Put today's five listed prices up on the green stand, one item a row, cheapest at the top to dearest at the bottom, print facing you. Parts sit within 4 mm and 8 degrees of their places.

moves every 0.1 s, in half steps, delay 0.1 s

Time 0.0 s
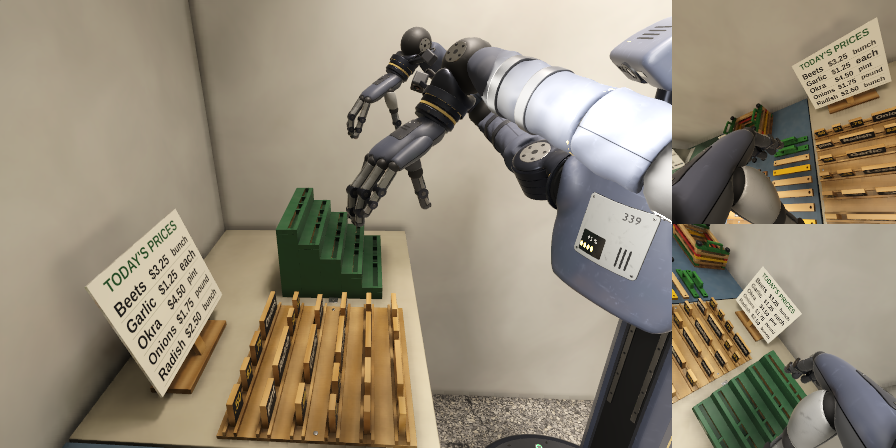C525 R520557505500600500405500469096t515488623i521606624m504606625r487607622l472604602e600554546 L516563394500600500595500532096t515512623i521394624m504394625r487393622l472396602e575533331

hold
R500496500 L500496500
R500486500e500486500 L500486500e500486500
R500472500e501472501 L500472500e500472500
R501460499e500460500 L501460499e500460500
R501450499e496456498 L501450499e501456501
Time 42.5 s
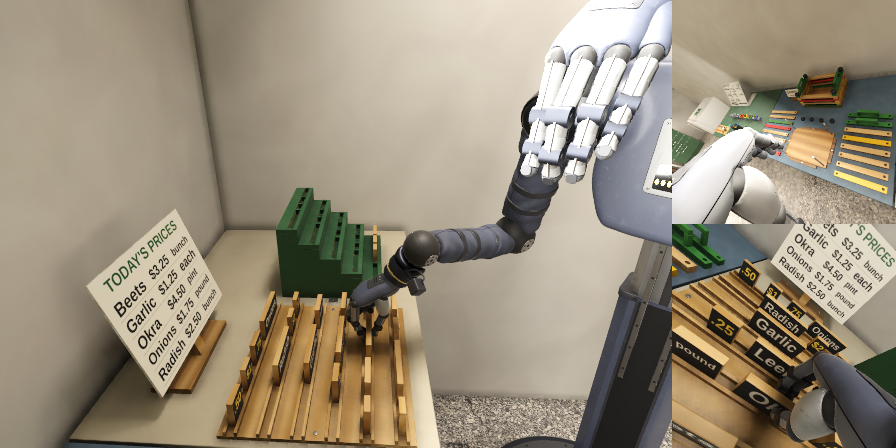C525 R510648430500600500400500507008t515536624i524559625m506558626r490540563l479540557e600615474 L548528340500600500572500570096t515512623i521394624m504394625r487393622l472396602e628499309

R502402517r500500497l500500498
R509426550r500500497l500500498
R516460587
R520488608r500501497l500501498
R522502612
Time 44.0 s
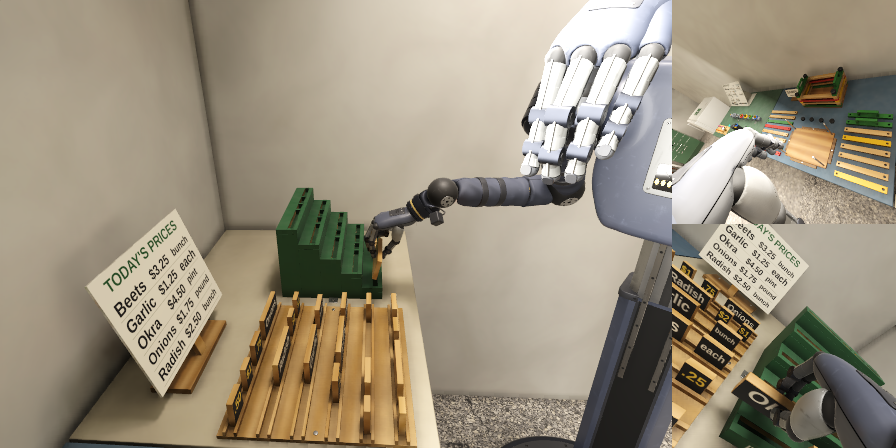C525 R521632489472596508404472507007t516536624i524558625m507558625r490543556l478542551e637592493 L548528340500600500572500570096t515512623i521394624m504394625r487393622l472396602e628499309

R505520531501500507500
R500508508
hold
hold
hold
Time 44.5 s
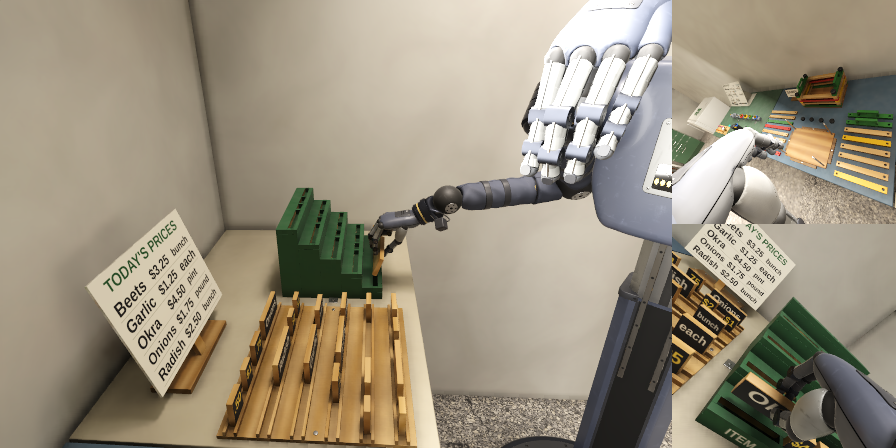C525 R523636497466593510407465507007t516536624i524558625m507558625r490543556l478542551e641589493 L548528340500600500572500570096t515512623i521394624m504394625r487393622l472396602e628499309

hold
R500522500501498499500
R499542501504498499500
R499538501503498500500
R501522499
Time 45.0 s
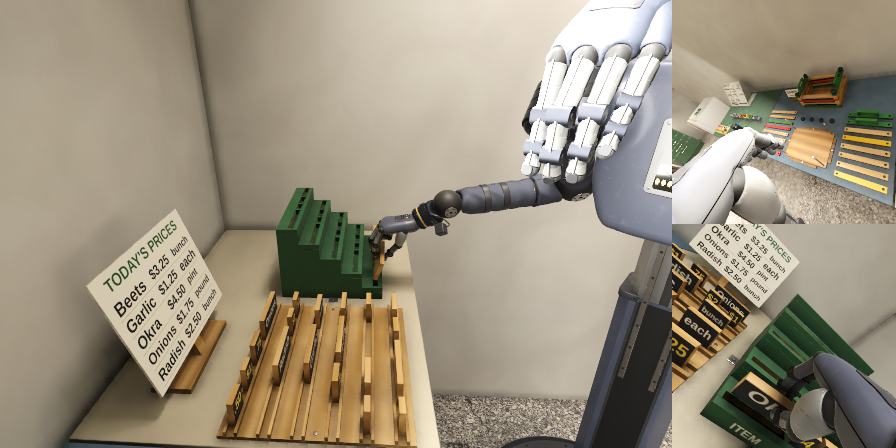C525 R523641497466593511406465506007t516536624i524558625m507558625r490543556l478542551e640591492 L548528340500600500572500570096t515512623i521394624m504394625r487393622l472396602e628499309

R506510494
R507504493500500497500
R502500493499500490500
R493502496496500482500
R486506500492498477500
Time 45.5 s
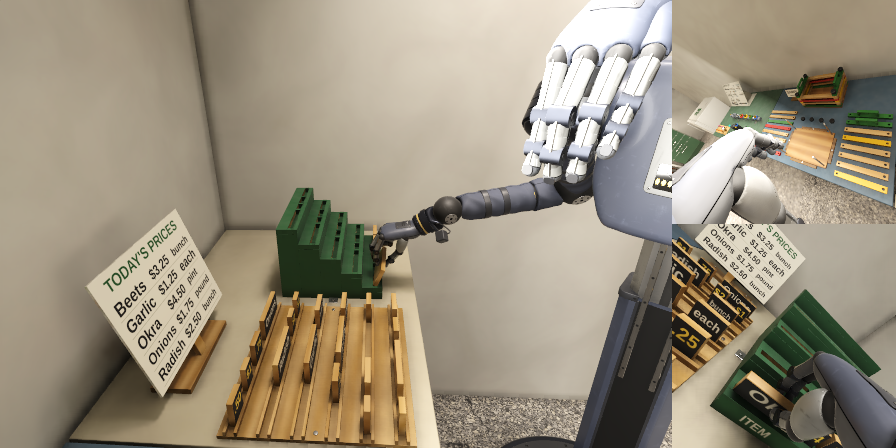C525 R524644496469594510405468505007t516536625i524558625m507557625r490543556l478542551e640591492 L548528340500600500572500570096t515512623i521394624m504394625r487393622l472396602e628499309

R484512504491498476500
R484516507491498479500
R486516508492498480500e457490533
R491510503495500486500
hold
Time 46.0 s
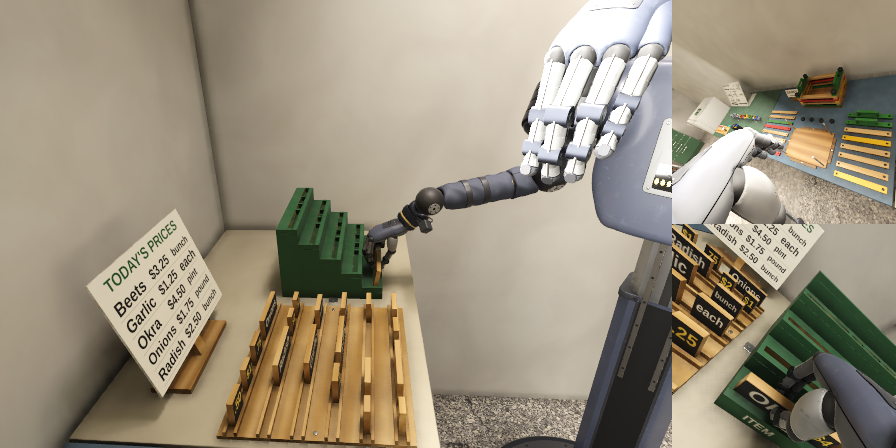C525 R520647497487599503401487505007t515535625i524558625m507557625r490543556l478542551e629587504 L548528341500600500572500570096t515512623i521394624m504394625r487393622l472396602e628499309

hold
hold
Rt500507498i499497499m499497499
R503500500t500499500i500499500m500499500
Rt500498500i500501500m500501500
R503496500t500497500i500503500m500502500
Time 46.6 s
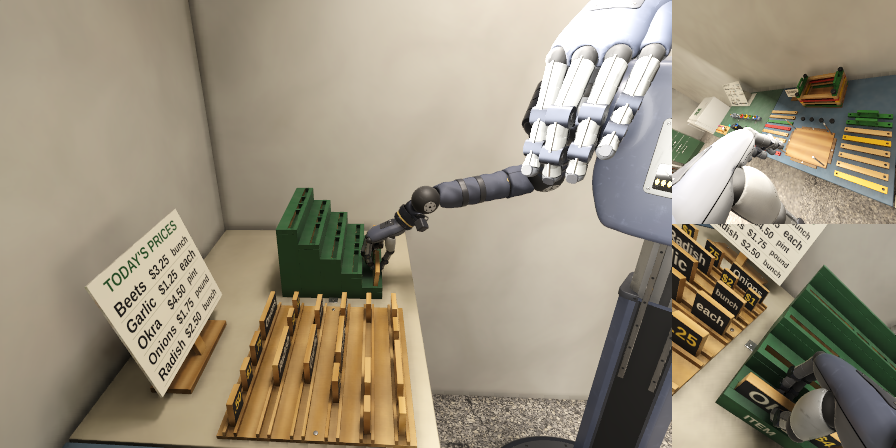C525 R520647497490599502401490506009t515535625i524559626m507559626r490543556l478542551e627587504 L548528340500600500572500570096t515512623i521394624m504394625r487393622l472396602e628499309

R503474500t500496500i500504500m500504500e506496500
R503452494500500503500t500496500i500505500m500505499r500499502l500499501e513504490
R506442472500500508500i500503500r500496503l500499503e526516472
R513446444500500514500t500498500r500499505
R513468421t500498500i500501500m500502500r500499504l501498506
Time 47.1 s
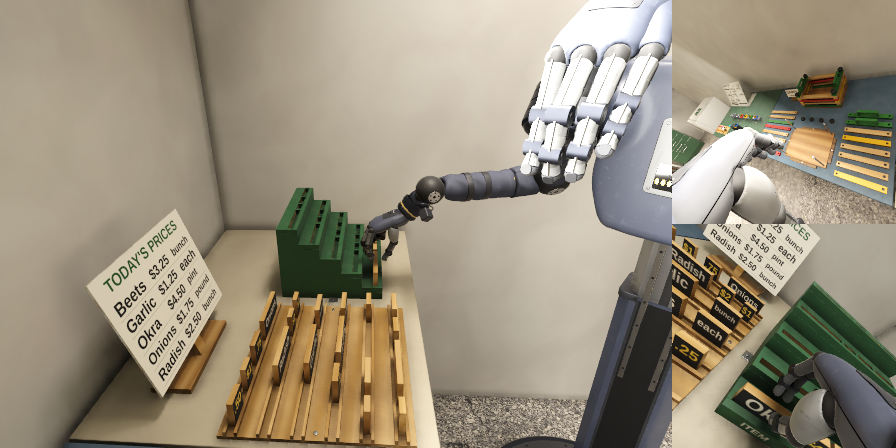C525 R521637493486599502401486506020t515530625i524564626m507564625r490541558l478541553e630589501 L548528341500600500572500570096t515512623i521394624m504394625r487393622l472396602e628499309

R515494408500502500500r500500507l500500503
R513508404497502491500r500499505l500500503
R513512404497502486500r500500504l500500502e475536474
R512514405498500480500r500500502e453518512
R510516413498500477500e434504535
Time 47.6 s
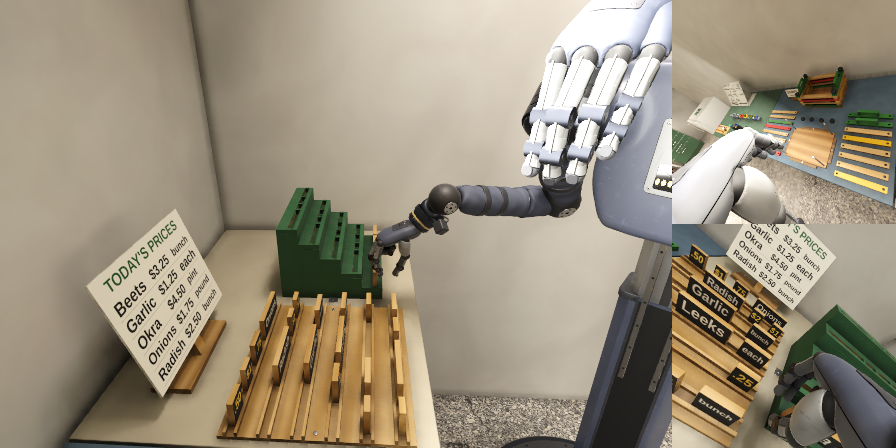C525 R525637468491600501401491508022t515528625i524565626m507566625r490540565l478540558e632599489 L548528340500600500572500570096t515512623i521394624m504394625r487393622l472396602e628499309

R510522432499500484500l501500501e444498531
R507528455499500493500e469498516
R506520478e487500507
R503506492e497498503
hold
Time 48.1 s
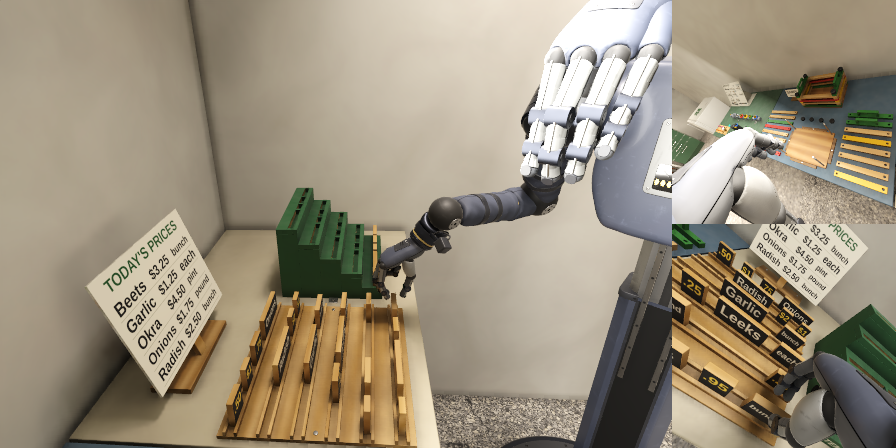C525 R527642455500600500400500508022t515528625i524565626m507566625r490540566l479540559e621600495 L548528340500600500572500570096t515512623i521394624m504394625r487393622l472396602e628499309

hold
hold
hold
R500524503
R498546504t500505500i500495500m500496500
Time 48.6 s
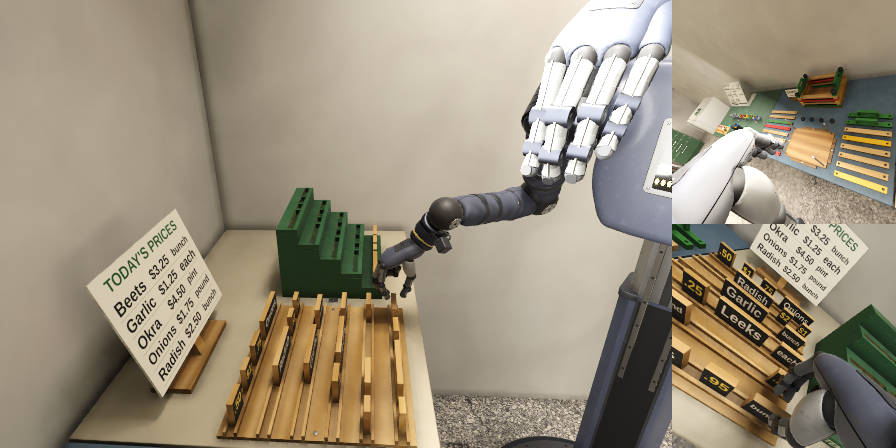C525 R527642455500600500400500508022t515528625i524565626m507566625r490540566l479540559e621600495 L548528340500600500572500570096t515512623i521394624m504394625r487393622l472396602e628499309

R499544501t500506500i500494500m500495500e503502497
R500530500i500494500e496496507
R500514500t500505500i500494500m500495500
Rt500505500i500494500m500495500
Rt500501500i500499500m500495500
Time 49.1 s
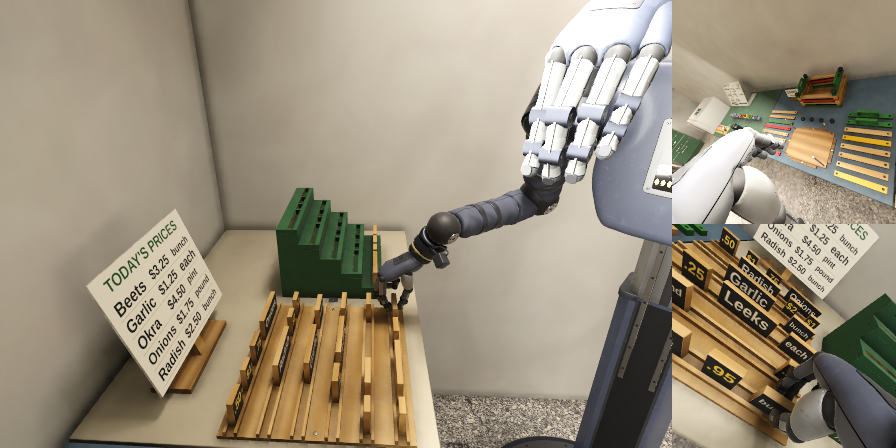C525 R527651455500600500400500508010t515534625i524559626m507560625r490540566l479540559e621600495 L548528340500600500572500570096t515512623i521394624m504394625r487393622l472396602e628499309

Rt500503499i499497499m499499500
Rt501509497i499495498m499498498r500500499
Rt501515495i498492497m499496497r500500497l500500498
R500496500t502517494i498490497m500494497
R500472500r500500497l501500497
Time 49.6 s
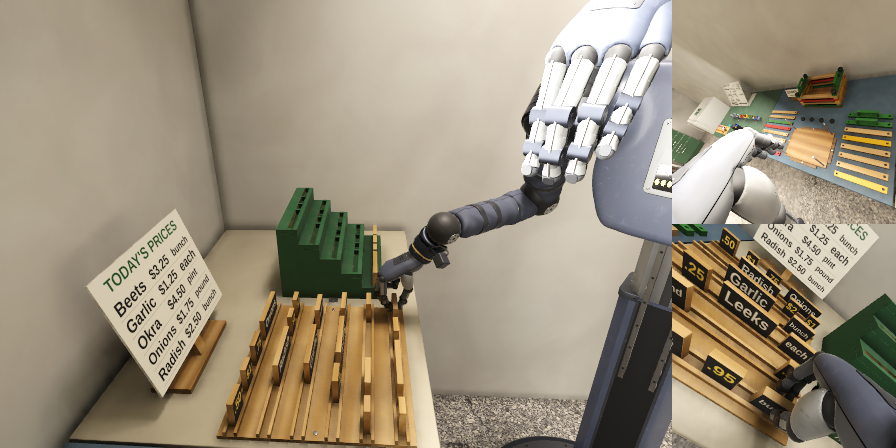C525 R527651455500600500400500508008t515535625i524558626m506558625r490540565l479540558e621600495 L548528340500600500572500570096t515512623i521394624m504394625r487393622l472396602e628499309

R500446503r500500497
R500422508r500500497l501501498
R497410520t502515495m499493497r500500497l500500498
R492422546
R487444576r500500497l500500498
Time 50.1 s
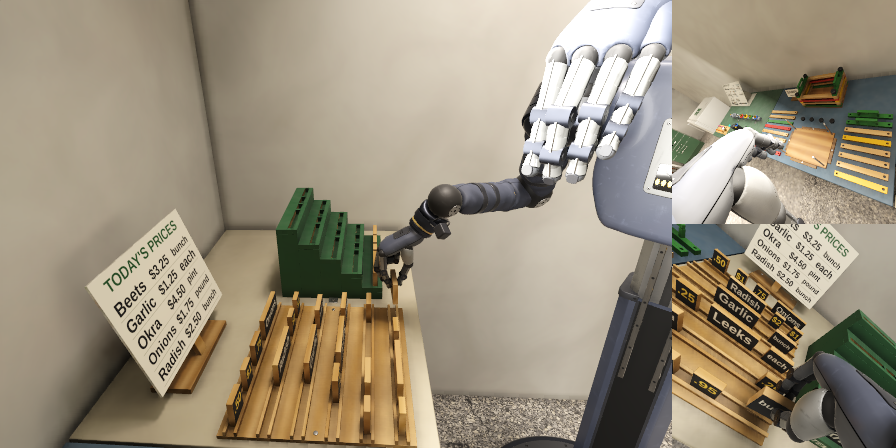C525 R526633458500600500400500508007t515536624i524557626m506559625r490540560l479540555e619596499 L548528340500600500572500570096t515512623i521394624m504394625r487393622l472396602e628499309

R485460594e519470520
R485470600e526496495
R485476600r500501498l500501498e520508486
R484478599e507506490
R484482601e497510491
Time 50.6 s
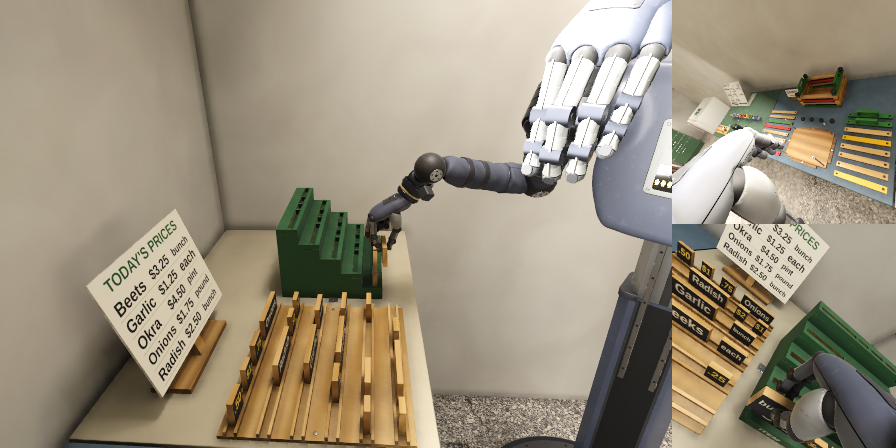C525 R523623484500600499400500508007t514536624i524557626m506558625r490540558l479541552e623591503 L548528340500600500572500570096t515512623i521394624m504394625r487393622l472396602e628499310

R485486603r499501499l500501499e494500503
R485490603503500506500
R485490603505500511500e500498500
R486496602508502517500r500502499e502520482
R488500600509502524500e506520480
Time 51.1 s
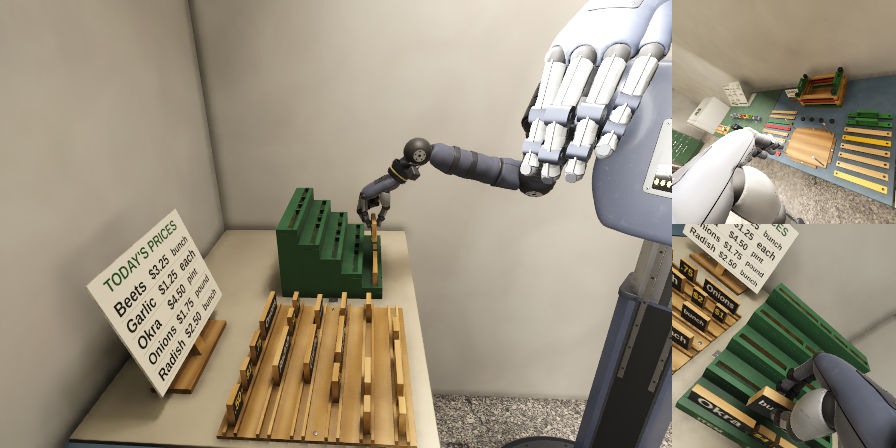C525 R518620512495600501400494507007t514536624i524557626m506558625r490541556l478542551e622591504 L548528341500600500572500570096t515512623i521394624m504394625r487393622l472396602e628499309

R488504600511502529500
R489506602511502529500
R489510602511502526500
R489512596508502523500
R490520576507502516500
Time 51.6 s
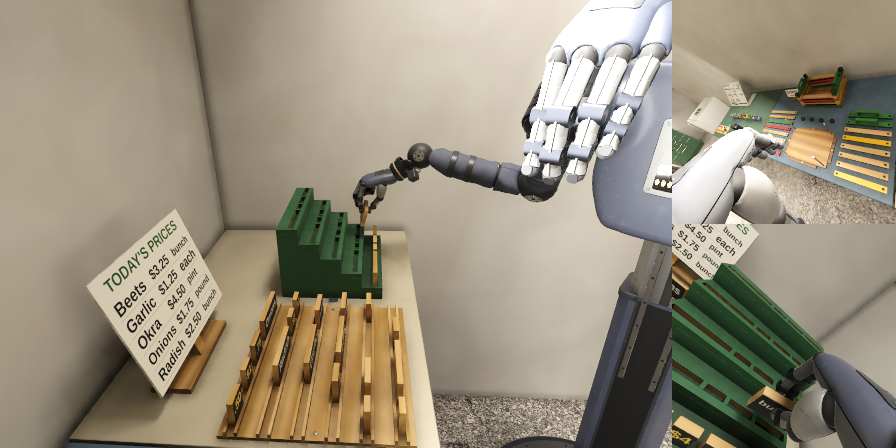C525 R515622540471595510405470507007t514536624i524557626m506558625r490543556l478542551e623593501 L548528340500600500572500570096t515512623i521394624m504394625r487393622l472396602e628499310

R493528551
R495520524503500503500
hold
hold
hold
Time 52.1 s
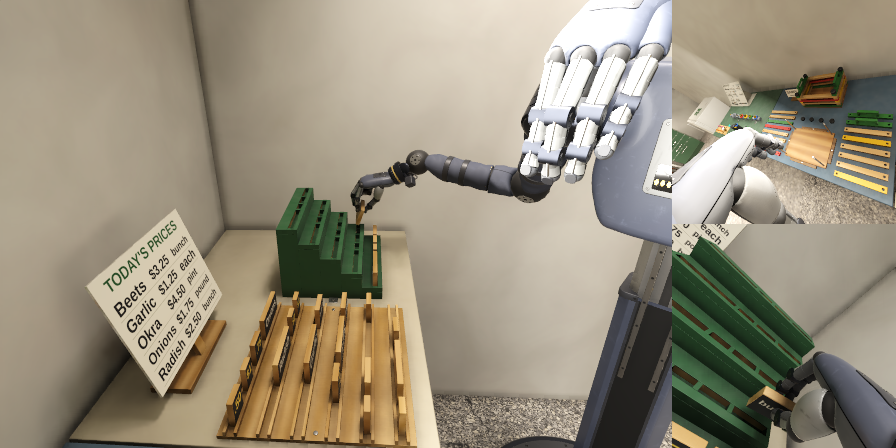C525 R513626549466593512407465507007t514536624i524557626m506558625r490543556l478542551e619594502 L548528340500600500572500570096t515512623i521394624m504394625r487393622l472396602e628499310

hold
hold
R503522500494504503500
R504542502490508507500
R503540500
R501522499499502501500
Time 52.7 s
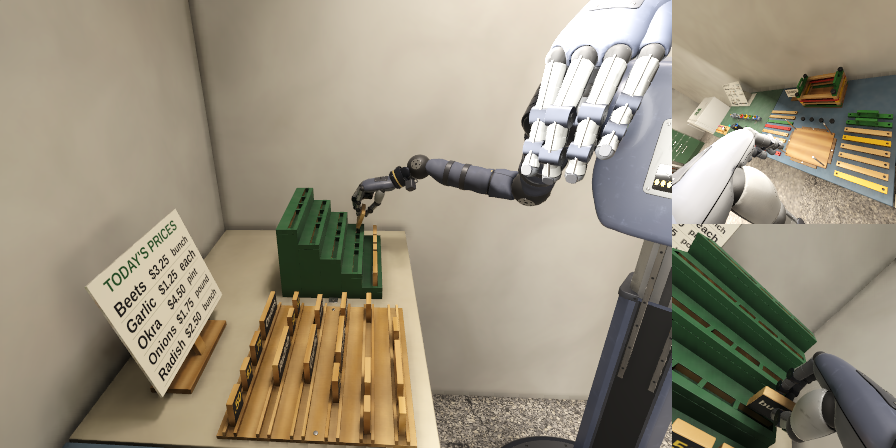C525 R513631549464593510408463511007t514536624i524557626m506558625r490543556l478542551e618596500 L548528340500600500572500570096t515512623i521394624m504394625r487393622l472396602e628499310

R506510494
R509504492
R502502493497500491500
R492504497495500480500
R486508503492498477500
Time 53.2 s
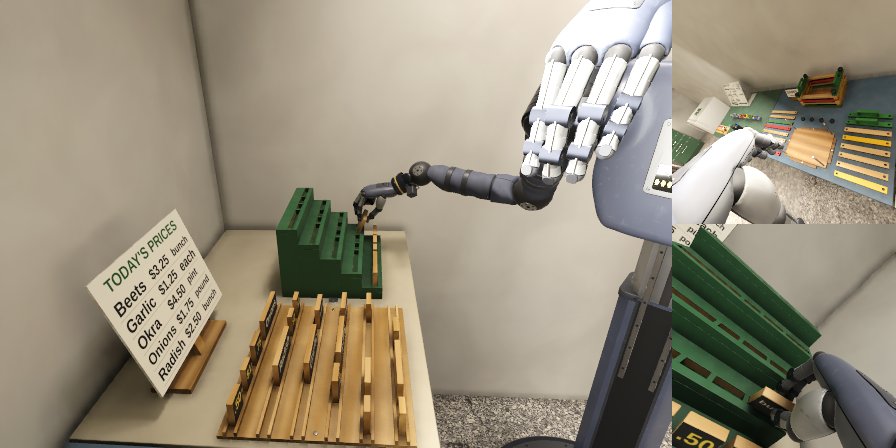C525 R514634548465593509407465513007t514536624i524557626m506558625r490543556l478542551e619597499 L548528340500600500572500570096t515512623i521394624m504394625r487393622l472396602e628499310

R486512505489498477500
R484514510486498477500
R487514510488498479500
R493510504493498487500
Rt503514495i498490496
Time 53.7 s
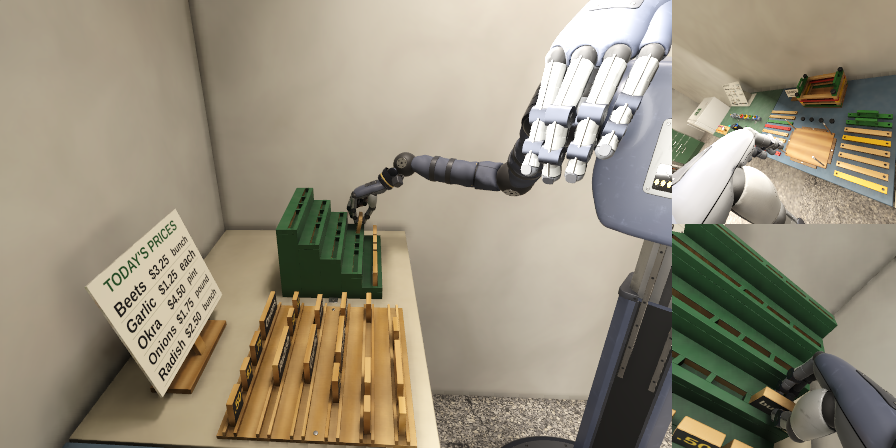C525 R511636549485599499402485513007t514536624i524557626m506558625r490543556l478542551e610590508 L548528341500600500572500570096t515512623i521394624m504394625r487393622l472396602e628499310

hold
hold
Rt501507498i499495498m500497498
Rt500500501i500499500m500499500
R504498499t500498500i500501500m500501500
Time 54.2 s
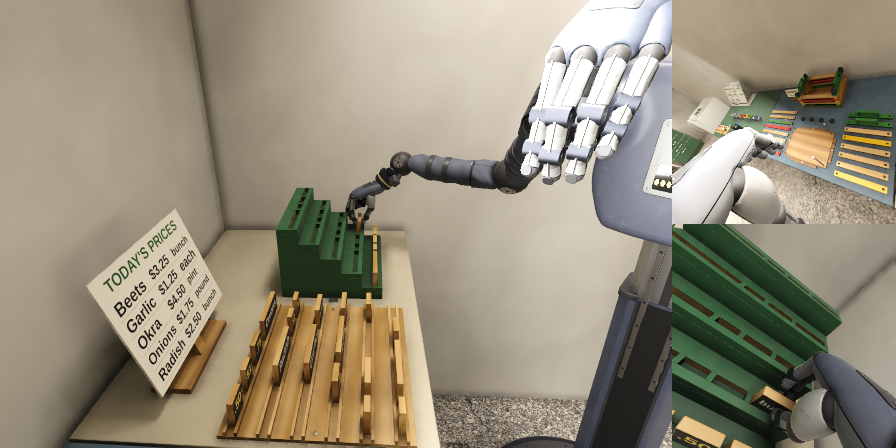C525 R511637549487599498402487513008t514536624i524558626m506559625r490543556l478542551e608590508 L548528340500600500572500570096t515512623i521394624m504394625r487393622l472396602e628499310

R504494499t500497500i500502500m500502500
R503472500t500496499i499503499m500503499
R502448493t500495500i500507499m500505499r500499502l500499501
R502440465t501497500i499505499r500497503l501497503
R502452432499500499500t501497500i500504499r500498506l500499504
